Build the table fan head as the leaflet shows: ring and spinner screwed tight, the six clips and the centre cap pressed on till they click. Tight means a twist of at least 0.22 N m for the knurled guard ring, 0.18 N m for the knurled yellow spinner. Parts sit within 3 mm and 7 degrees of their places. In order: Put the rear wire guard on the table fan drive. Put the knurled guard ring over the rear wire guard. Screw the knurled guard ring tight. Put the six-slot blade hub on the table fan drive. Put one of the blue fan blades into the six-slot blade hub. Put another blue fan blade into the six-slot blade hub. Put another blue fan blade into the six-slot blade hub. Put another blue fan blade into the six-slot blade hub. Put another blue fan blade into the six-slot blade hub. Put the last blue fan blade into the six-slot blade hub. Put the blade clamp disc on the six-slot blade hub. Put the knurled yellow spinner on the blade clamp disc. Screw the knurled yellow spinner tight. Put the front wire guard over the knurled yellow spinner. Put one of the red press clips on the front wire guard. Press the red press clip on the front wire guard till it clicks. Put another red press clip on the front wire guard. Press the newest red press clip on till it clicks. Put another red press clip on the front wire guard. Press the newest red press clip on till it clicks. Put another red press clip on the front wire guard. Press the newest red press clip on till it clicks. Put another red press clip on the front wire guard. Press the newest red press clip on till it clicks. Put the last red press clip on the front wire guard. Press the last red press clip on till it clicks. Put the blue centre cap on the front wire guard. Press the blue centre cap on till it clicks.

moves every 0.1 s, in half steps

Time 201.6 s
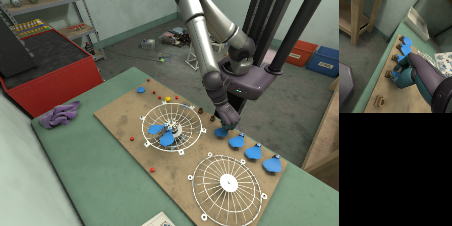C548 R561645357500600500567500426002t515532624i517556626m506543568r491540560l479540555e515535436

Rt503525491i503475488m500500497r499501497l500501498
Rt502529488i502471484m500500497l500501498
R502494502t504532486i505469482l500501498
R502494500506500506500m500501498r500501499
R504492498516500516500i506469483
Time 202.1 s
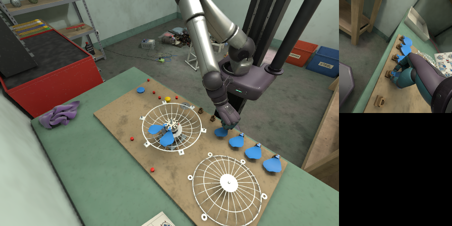C548 R561645357500600500567500426002t514533624i516555625m506544564r490541557l478542552e516534436

R506490496520500520500m500501499r500502499
hold
R500492502498500498500
R496492508474500474500e433576589
R494492510463500463500e410620631
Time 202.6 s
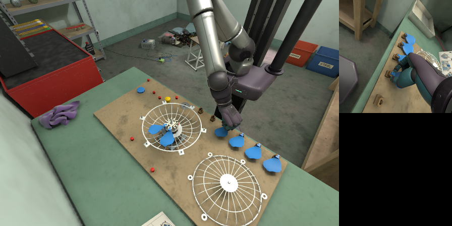C548 R562645357496600505567506426003t514532624i517555625m506545563r490543556l478542551e520530431

R494490508468500469500e432602611
R500492504490500492500e481530538
R506494498518500518500e545432437
R510494494535500537500e592378377
R508492494531500533500e588394393
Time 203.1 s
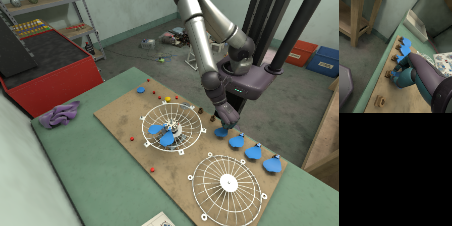C548 R561645357503600498567497426002t514533624i516556626m506545563r490543556l478542551e517533435

R504492498514500516500
R498492504486500486500t506532485e467538547
R494492510467500465500e416608619
R494492508467502465500e420614623
R498492506480502482500e459568573
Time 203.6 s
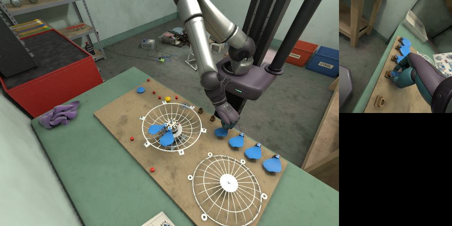C548 R561644357506600495567492426002t515533624i516556626m506545563r490543556l478542551e513539441

R504494500508500510500e522466472
R510494494531498533500e582388391
R510492494535500537500e596378380
hold
R500492502498502498500e498502510
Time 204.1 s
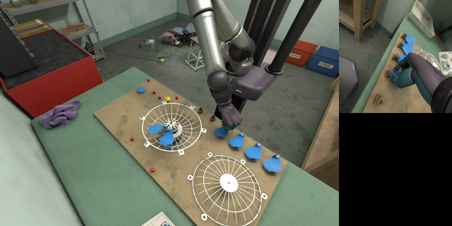C548 R562644357494600507567509426002t515533624i517555625m506545563r490543556l478542551e523527428

R496492508472500472500e430586597
R494492510463500463500e414618629
Re440594599
R502494502496500498500
R508494496524500524500e557416419
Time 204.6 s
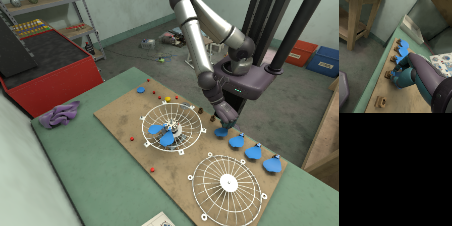C548 R561644357508599492567489426002t515533624i516556626m506545563r490543556l478542551e512541444

R510492494537500537500e594376375
R508492494530500530500e584404401
R504492500510500510500e530468472
R498492506482500482500e455554565
R494492510465500465500e414614625
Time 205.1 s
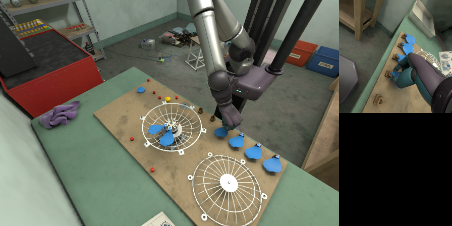C548 R562644357493599507567510427002t515532624i517555625m506545563r490543556l478542551e521529431

R494492508467502467500e426608617
R498492504484502486500e469550556
R504494498514500514500e535448455
R510494494535500535500e588382383
R510492494533500535500t507531486
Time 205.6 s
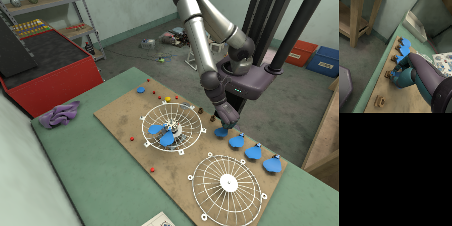C548 R561644357500600500567500426002t515533624i517555626m506545563r490543556l478542551e516534436

R506492498518500520500
R500492504490500492500e481520532
R494492510469500467500e420598611
R494492510465502463500e416616627
R496492508474502476500e447584589
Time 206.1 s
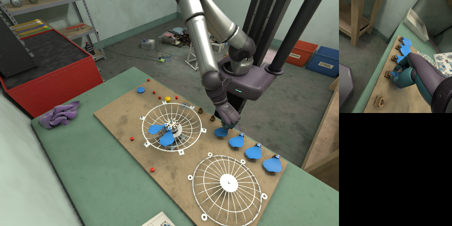C548 R561644357505600496567494426002t515533624i517555625m506545563r490543556l478542551e514537440

R502492502496500498500
R506492498514500514500
R506492498518500518500
hold
hold
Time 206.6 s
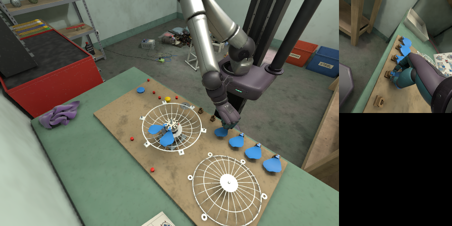C548 R561644357500600500567499426002t515533624i517555625m506545563r490543556l478542551e517532436

hold
hold
R504492500512500510500
R506492498520500518500
R506492498520500520500
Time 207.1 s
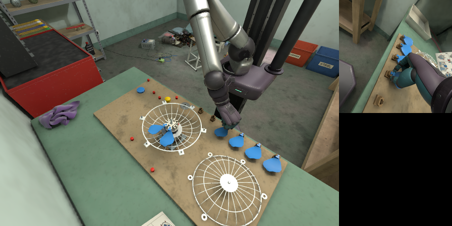C548 R562644357496600504567506426002t515533624i517555625m506545563r490543556l478542551e522528430

R504492500508500510500
R498492506484500486500e463538553
R494492510465502463500e408606623
R494490510465502463500
R496492506478502480500
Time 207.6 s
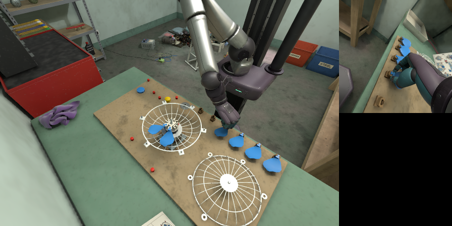C548 R561644357505600495567493426002t515533624i517555625m506545563r490543556l478542551e515535439

R504492500508500508500e524468474
R510492496533500533500e590392393
R510492494535500537500e602386384
Re571430429
R500492504494502494500e488512524
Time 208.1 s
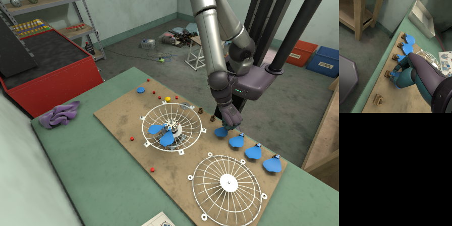C548 R562644357492599508567512427003t515532624i517555625m506545563r490543556l478542551e526524427

R494492510469500467500e418592609
R494490510463500463500
Rt507533484i506470483
R502492502494502496500
R506492498514502512500
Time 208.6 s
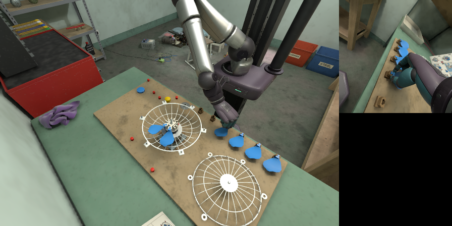C548 R561644357508599492567489427002t515533624i516555626m506545563r490543556l478542551e514538442

R506490498518500516500
R504490498
R502490500506500506500
hold
hold
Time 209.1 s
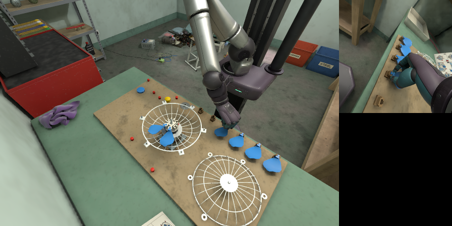C548 R561644357500600500567500426002t515533624i516555626m506545563r490543556l478542551e520529433

hold
R504492500510500510500
R506492498518500518500
R506490496518500520500t507532485
R504490500508502510500
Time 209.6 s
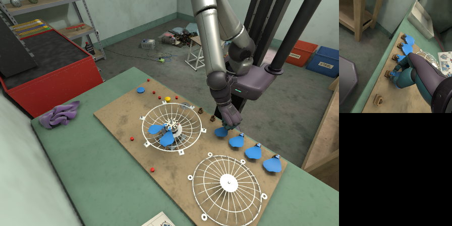C548 R562644357493599507567510427002t515533624i516555625m506545563r490543556l478542551e527523426

R498492506486502486500e465530545
R494492510467500465500e406594615
R494490510465500463500e406604621
Re445570581
R504492500504500506500e518478484
